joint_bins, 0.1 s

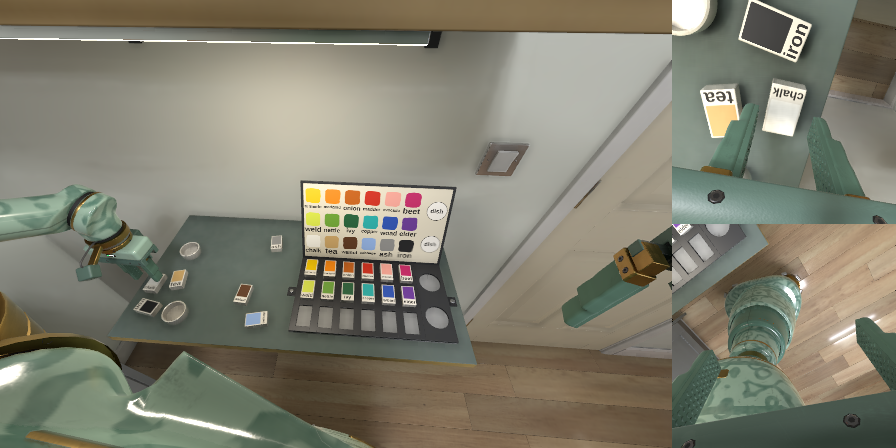R joints 108 49 -72 132 -111 131 -140, 294 -186 346, 0 0 -100, 0 -100 0, 110. L joints 83 105 -111 104 -115 70 -1, 230 580 50, -1 0 -100, -31 95 1, 41. Torso joints 427. Base. Head 24 46. Camera 112 33 566, 63 28 -72, 41 -91 0

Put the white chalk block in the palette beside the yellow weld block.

128 128 128 128 128 128 128 255 127 124 124 125 130 122 131 95 128 128 128 128 128 128
